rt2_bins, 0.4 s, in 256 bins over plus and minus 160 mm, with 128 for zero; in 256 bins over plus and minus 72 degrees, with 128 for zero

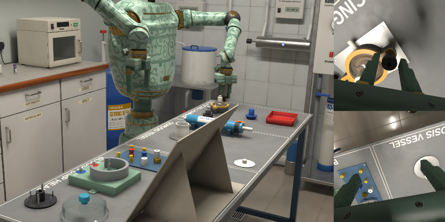R 308 -479 225, 0 0 -100, 0 100 0, 110. L 390 195 74, -1 0 -100, 69 73 -1, 36. Base. Camera 1318 -1931 601, -50 83 -26, 85 52 3

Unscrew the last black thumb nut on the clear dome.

0 128 128 128 128 128 128 0 128 128 128 128 128 128 228 128 128 128
